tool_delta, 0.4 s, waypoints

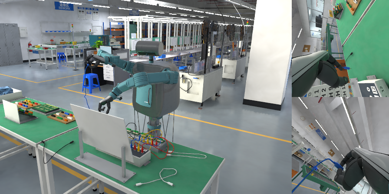R -419 256 1636, -74 57 -35, -52 -82 -25, 0, tips 17 37 105, 19 57 107, 6 45 63. L -312 613 1620, -4 82 -57, 100 0 -7, 14, tips 15 -26 124, 15 -67 125, 6 -44 75. Base. Camera 832, 0 28 96, 100 -1 0

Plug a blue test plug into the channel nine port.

R500500500500500500501t503515492i504484489m500500500 L535440498501500500501t500500500i500500500m499500500
